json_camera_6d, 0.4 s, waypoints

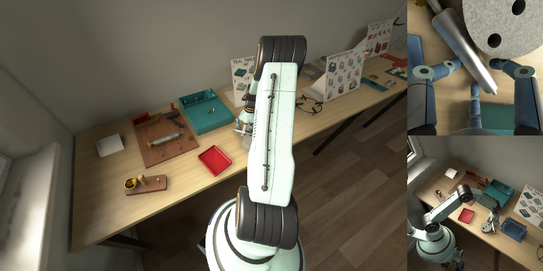R 239 -31 899, 0 68 73, -99 10 -10, 56, tips 0 -36 147, 31 18 146, -31 18 147. Base. Camera 700, 0 -63 -78
{"arm": {"position": [0.239, -0.031, 0.899], "rotation": [0.145, 0.724, -0.674, -0.989, 0.104, -0.101], "gripper": 0.056, "thumb": [0.000, -0.036, 0.147], "index": [0.031, 0.018, 0.146], "middle": [-0.031, 0.018, 0.147]}, "base": [0.000, 0.000, 0.000]}

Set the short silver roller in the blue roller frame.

{"arm": {"position": [0.239, -0.030, 0.899], "rotation": [0.145, 0.725, -0.673, -0.989, 0.104, -0.101], "gripper": 0.036, "thumb": [0.000, -0.024, 0.147], "index": [0.021, 0.012, 0.146], "middle": [-0.020, 0.012, 0.147]}, "base": [0.000, 0.000, 0.000]}
